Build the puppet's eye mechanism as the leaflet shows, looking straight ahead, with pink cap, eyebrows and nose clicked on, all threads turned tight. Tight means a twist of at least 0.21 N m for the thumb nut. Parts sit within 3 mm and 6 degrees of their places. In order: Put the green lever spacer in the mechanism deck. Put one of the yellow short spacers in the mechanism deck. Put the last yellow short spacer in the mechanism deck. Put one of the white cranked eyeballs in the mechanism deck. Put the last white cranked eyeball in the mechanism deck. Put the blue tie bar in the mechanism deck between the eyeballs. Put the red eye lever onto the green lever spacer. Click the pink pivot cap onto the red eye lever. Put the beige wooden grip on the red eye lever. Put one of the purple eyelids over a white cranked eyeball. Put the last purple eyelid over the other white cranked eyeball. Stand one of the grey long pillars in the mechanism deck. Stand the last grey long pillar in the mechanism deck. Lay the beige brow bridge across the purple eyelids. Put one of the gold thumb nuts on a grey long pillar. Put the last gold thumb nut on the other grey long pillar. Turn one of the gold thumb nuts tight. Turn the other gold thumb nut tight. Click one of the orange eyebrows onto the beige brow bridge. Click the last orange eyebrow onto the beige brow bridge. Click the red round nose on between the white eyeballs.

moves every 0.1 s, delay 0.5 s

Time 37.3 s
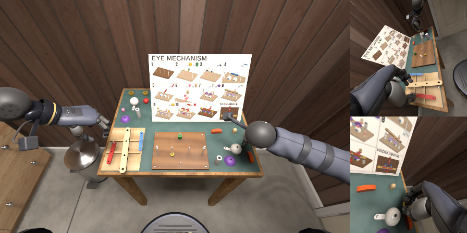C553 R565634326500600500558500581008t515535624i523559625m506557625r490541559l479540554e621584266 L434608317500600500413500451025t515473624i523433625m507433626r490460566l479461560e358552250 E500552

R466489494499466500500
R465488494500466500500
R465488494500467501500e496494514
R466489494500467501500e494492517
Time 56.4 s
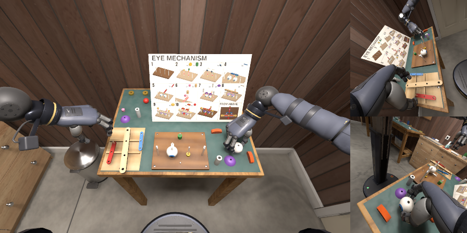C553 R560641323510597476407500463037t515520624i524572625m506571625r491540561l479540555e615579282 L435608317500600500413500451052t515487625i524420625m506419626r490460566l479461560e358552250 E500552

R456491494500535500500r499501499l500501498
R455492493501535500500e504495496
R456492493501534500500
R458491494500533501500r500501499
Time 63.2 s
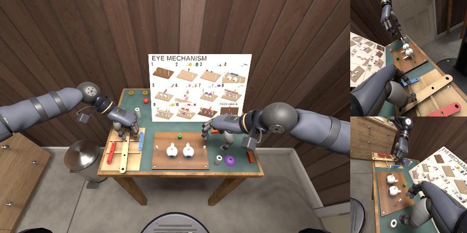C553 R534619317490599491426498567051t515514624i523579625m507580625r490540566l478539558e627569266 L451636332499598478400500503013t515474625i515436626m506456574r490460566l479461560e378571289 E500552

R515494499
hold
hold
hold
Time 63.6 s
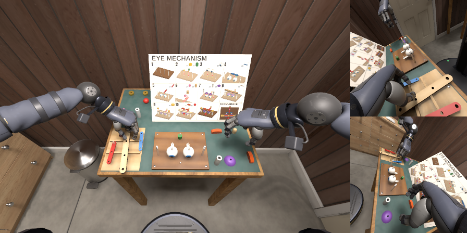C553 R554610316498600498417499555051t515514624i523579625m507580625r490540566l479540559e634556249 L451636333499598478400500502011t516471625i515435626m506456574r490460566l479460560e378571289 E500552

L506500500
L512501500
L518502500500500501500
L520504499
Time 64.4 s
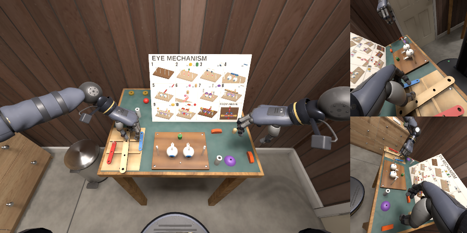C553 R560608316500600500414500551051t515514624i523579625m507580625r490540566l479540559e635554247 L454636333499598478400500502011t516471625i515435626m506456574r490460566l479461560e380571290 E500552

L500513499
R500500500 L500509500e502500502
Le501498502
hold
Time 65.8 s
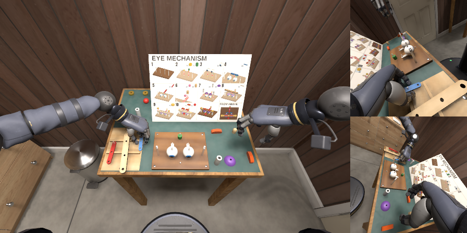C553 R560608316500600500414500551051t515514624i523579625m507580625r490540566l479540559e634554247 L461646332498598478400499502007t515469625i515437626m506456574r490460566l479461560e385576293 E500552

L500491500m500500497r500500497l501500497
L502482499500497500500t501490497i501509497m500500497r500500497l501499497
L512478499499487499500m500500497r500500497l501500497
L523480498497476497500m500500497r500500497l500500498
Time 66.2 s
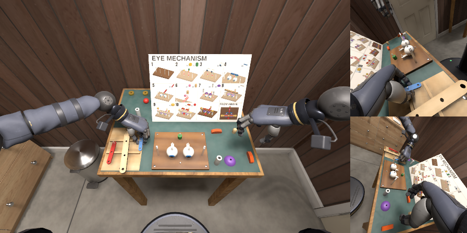C553 R560608316500600500414500551051t515514624i523579625m507580625r490540566l479540559e634554247 L461646332498598478400499502003t515466625i516441626m506456574r490460565l479461559e385576293 E500552

L528485497497470496500m500500497r500500497l500500498
L529490497497468496500
L528493497496469496500m500500497r499499498l500499498e497493500
L527493496496470496500e500500500
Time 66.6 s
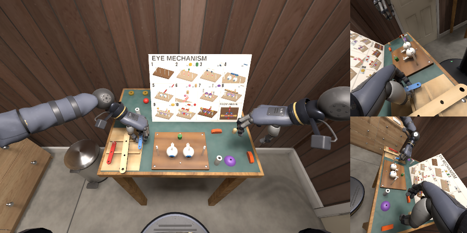C553 R560608316500600500414500551051t515514624i523579625m507580625r490540566l479540559e634554247 L462642332499598478400499497002t515465624i516441625m506456570r490460562l479460556e384574293 E500552

L527493495497471496500t501491498m500500497r500499498l500499498e504517496
L528493495497470496500e508532493
L528493496496469496500e514536495
L528492497497468496500m500499498r499498499l500499499
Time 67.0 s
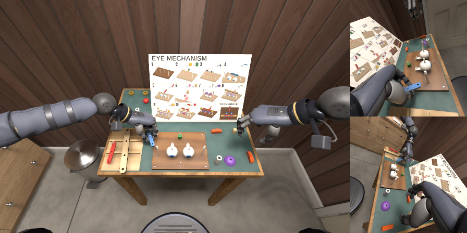C553 R560608316500600500414500551051t515514624i523579625m507580625r490540566l479540559e634554247 L474636331514596476411502455002t515465624i516441625m506456567r491460559l479460553e381572291 E500552

L529493497497468496500
L530495497497468496500
L526503497497471497500
L521514497498477498500
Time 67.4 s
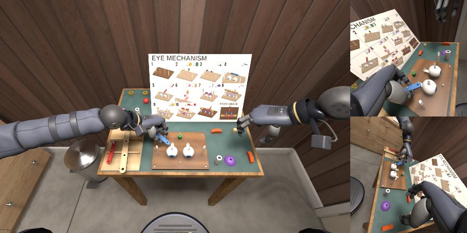C553 R560608316500600500414500551051t515514624i523579625m507580625r490540566l479540559e635554247 L488632329531593482442503418002t515466624i516441625m506455564r491459557l479459551e384582289 E500552

L512520498499486499500
L505519499e508510496
L500513500500499500500
hold
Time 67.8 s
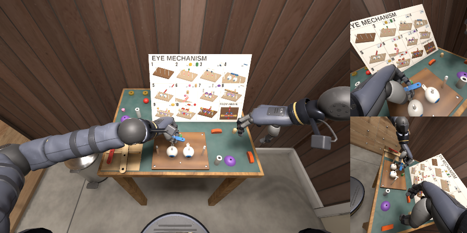C553 R560608316500600500414500551051t515514624i523579625m507580625r490540566l479540559e634554247 L500630328541591493480501402003t515466624i516441625m506454562r490457556l478458551e393594289 E500552

hold
hold
L500500500500499500500
L500501501500498501500
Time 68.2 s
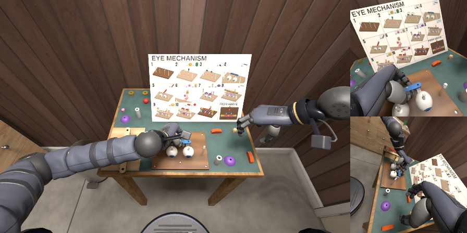C553 R560608316500600500414500551051t515514624i523579625m507580625r490540566l479540559e634554247 L504637327543590499497500400003t515466624i516441625m506454562r490457556l478458551e403604288 E500552

L500501501500497502500
L500503501
L500505500
L500506500
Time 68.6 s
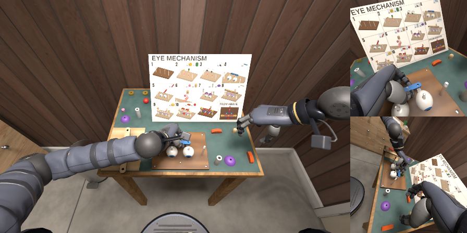C553 R560608316500600500414500551051t515514624i523579625m507580625r490540566l479540559e634554247 L504638327543590499497500400003t515466624i516441625m506454562r490457556l478458551e403604288 E500552

L500506500
L500506500
L500505499
hold
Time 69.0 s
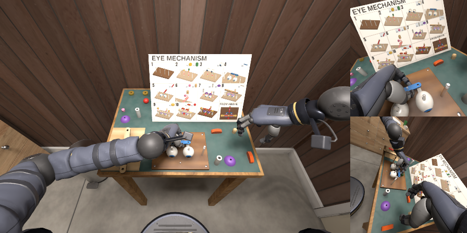C553 R560608316500600500414500551051t515514624i523579625m507580625r490540566l479540559e634554247 L504639328542591500500500400003t515466624i516441625m506454562r490457556l478458551e404605288 E500552

hold
hold
Lt501495499i501505499
Lt500499500i500501500
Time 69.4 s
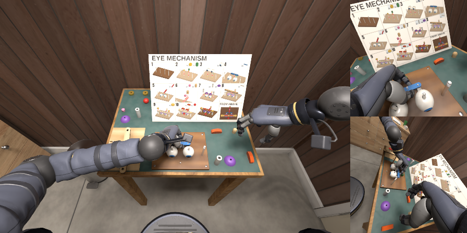C553 R560608316500600500414500551051t515514624i523579625m507580625r490540566l479540559e634554247 L504642328542591500500500400003t515466624i516441625m506454562r490457556l478458551e405606287 E500552

Lt500501500i500499500
Lt500503500i500498500
Lt500504500i499496500
Lt500505500i499495500m500500502r500501502l500501501
Lm500500504r500501504l500502504
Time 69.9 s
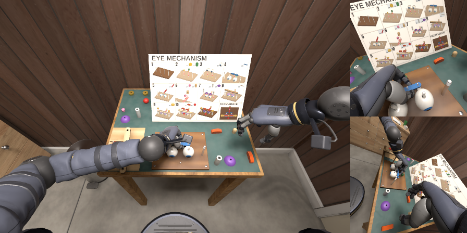C553 R560608316500600500414500551051t515514624i523579625m507580625r490540566l479540559e634554247 L504642328542591500500500400003t515466625i516441626m506454562r490457556l478458551e404606286 E500552

Lm500501505l501502506
Lm500502508r500501506l500500504
Lm500501505l500500502
Lm500499504r500501505l500500502
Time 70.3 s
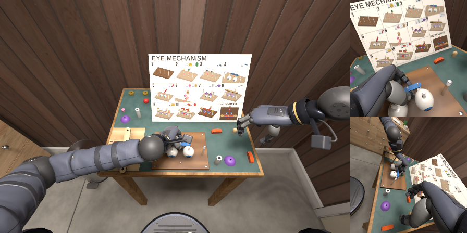C553 R560608316500600500414500551051t515514624i523579625m507580625r490540566l479540559e634554247 L504642328542591500500500400010t515470625i515437626m506454563r490458556l478458551e404606286 E500552

Lm500500502r500500502
Lm500500502r500500502l501500502
hold
Lm500500502
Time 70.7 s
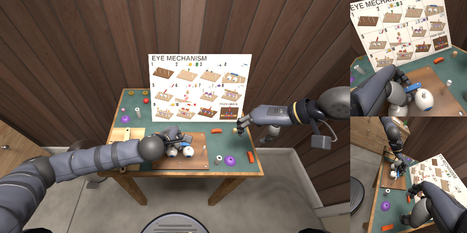C553 R560608316500600500414500551051t515514624i523579625m507580625r490540566l479540559e634554247 L504642328542591500500500400012t514472625i515434626m506456570r490459562l478460556e404606286 E500552

Ll500501501
L500495500
L500484500
L496475500e496490509
L486470500e487484507
L474472500e476482500
L465479499e468481491
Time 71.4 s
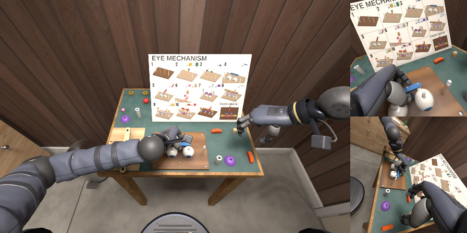C553 R560608316500600500414500551051t515514624i523579625m507580625r490540566l479540559e634554247 L504642328542591500500500400012t514472625i515434626m507456574r490460566l478460559e404606286 E500552

L460485499e463479485
L458487500e461477481
L461489500e465477480
L468491499e472479482
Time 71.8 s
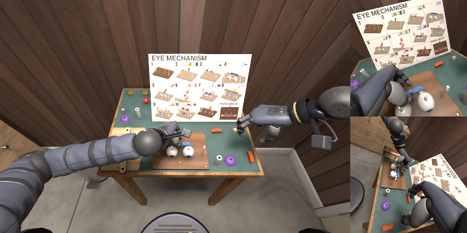C553 R560608316500600500414500551051t515514624i523579625m507580625r490540566l479540559e634554247 L501633328542591500500500400012t514472625i515434626m507456574r490460566l478461559e402602289 E500552

L479493500
L490497500
hold
hold
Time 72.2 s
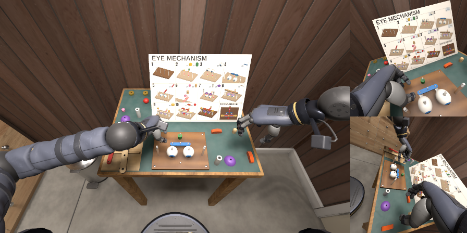C553 R560608316500600500414500551051t515514624i523579625m507580625r490540566l479540559e635554247 L485625328542591500500500400012t515472625i515434626m507456574r490460566l478461559e387593284 E500552

hold
Lt500503500i500495500m499500503
Lt500515502i501483502m499497520
Lt500528501i504471501m498477541
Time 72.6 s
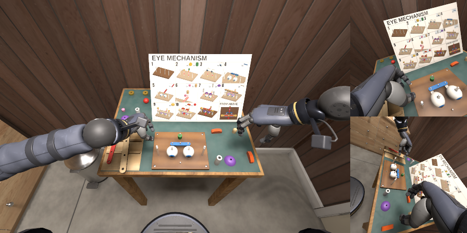C553 R560608316500600500414500551051t515514624i523579625m507580625r490540566l479540559e635554247 L475622328542591500500500400012t515472625i515434626m507456574r490460566l478461559e378586278 E500552

Lt501534498i507468498m499454545
Lt501526496i506477496m500445528
Li505489497m502461508
Lm502479500
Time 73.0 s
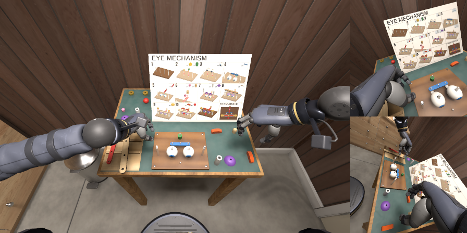C553 R560608316500600500414500551051t515514624i523579625m507580625r490540566l479540559e634554247 L475622328542591500500500400015t514474625i515431626m506457577r490460566l478461559e378586278 E500552

hold
hold
hold
hold
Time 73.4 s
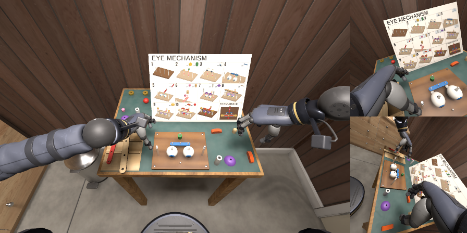C553 R560608316500600500414500551051t515514624i523579625m507580625r490540566l479540559e634554247 L475622328542591500500500400096t515511623i522395624m505402625r490460566l478461559e378586278 E500552

L495496500502506501500t500488501i500511501m500507500
L488493500503513503500t500482501i500516501m500512500
L479499500504522505500t500484501i500514501m500512500
L473508500506529506500t500486500i500512500m500512500
L470512500507533507500t500487500i500512500m500512500
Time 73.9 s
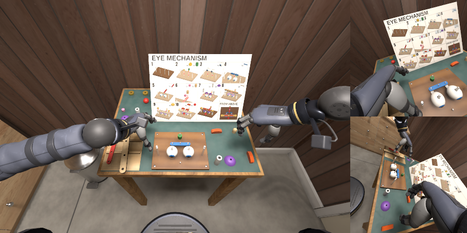C553 R560608316500600500414500551051t515514624i523579625m507580625r490540566l479540559e634554247 L475622328542591500500500400096t515513623i523394624m507394625r490460566l478461559e378586278 E500552

L470512500507533507500t500488500i500511500m500512500e484469487
L472511501507531506500t500490500i500512500m500512500e490475492
L474511501506529506500t500491500i500512500m500512500e494484495
L474512500506529506500t500491500i500511500m500512500
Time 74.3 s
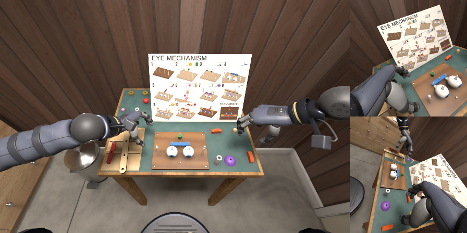C553 R560608316500600500414500551051t515514624i523579625m507580625r490540566l479540559e634554247 L469622328536593495476504403072t515495624i523410625m507406625r490460566l478461559e372580275 E500552

L473512499506530506500t500492500i500505500m500511500
L473512499506531506500t500498500i500503500m500505500
L472512498507533506500t500498500m500503500
L473512498507533507500t500498499i500503499l501500500
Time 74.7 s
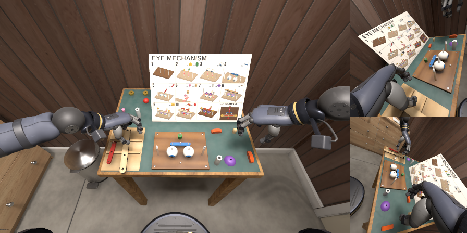C553 R560608316500600500414500551051t515514624i523579625m507580625r490540566l479540559e634554247 L456627328523597491434509425043t515481624i523426625m506421625r490460566l478461559e366568268 E500552

L474513499506530507500t500499500i501500500
L479513499505524505500t500498500i500501500m500502500
L487514499503516503500t500495499i500503500m500503499r500500498l500500498
L493512500502508502500t500500501i500499500m499500500r500501500l500500501
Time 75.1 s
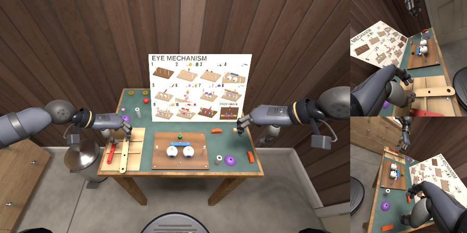C553 R560608316500600500414500551051t515514624i523579625m507580625r490540566l479540559e635554247 L444632328511599492408507462026t515474624i523434626m506433625r490460566l478461559e365566268 E500552

Lm500499500r500500501l500500501
Lr500500501
L501500499t500501500
hold
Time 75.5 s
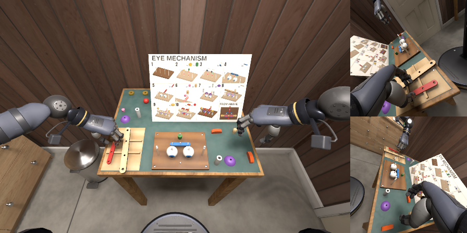C553 R560608316500600500414500551051t515514624i523579625m507580625r490540566l479540559e634554247 L433639328500600499400501503020t515471624i524436625m506435625r490460566l479461559e366569270 E500552

L500502499
L501504499
L501508499
L501511499
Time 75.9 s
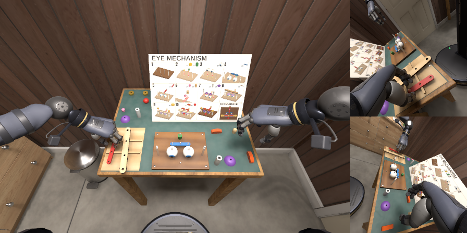C553 R560608316500600500414500551051t515514624i523579625m507580625r490540566l479540559e634554247 L432640328500600500400500505023t515472625i524434625m506434625r490460566l479461560e367569270 E500552

L500511500
L500507500
L500504500
hold
